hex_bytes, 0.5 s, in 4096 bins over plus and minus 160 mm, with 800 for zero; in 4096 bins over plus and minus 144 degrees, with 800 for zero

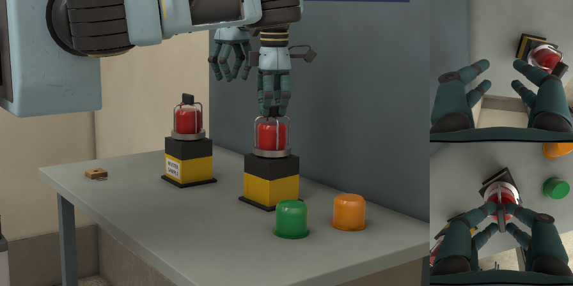R 124 242 1340, 0 100 0, 12 0 -99, 11, tips 19 -14 132, 19 13 131, -19 15 132, -19 -13 131. L 42 198 1571, 0 100 0, -75 0 -66, 33, tips 19 24 131, 19 -25 131, -19 -24 131, -19 24 131. Base. Camera 453, 0 23 97, 100 0 0

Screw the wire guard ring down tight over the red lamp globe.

8067F9814805802B26FFF7F496E70F8005F46848005F2684800A0567E800800800800800800B4C800800800800800800800800800800800800800800800
